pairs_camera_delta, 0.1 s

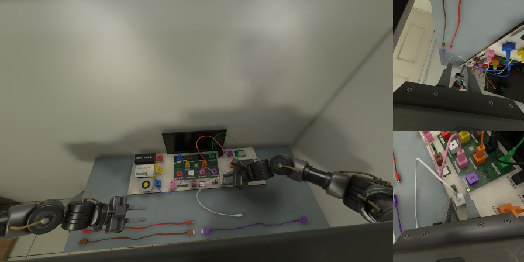R 143 240 793, -60 40 69, 19 -77 61, 30. L -208 321 623, 78 28 56, -16 -78 61, 29. Base. Head -5 52. Camera 827, 0 -62 -79

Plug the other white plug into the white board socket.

R: position x=+7 y=-5 z=-10 rotation rx=+0.0 ry=-0.1 rz=+0.0 | L: position x=+13 y=+0 z=+2 rotation rx=+0.0 ry=+0.3 rz=+0.4
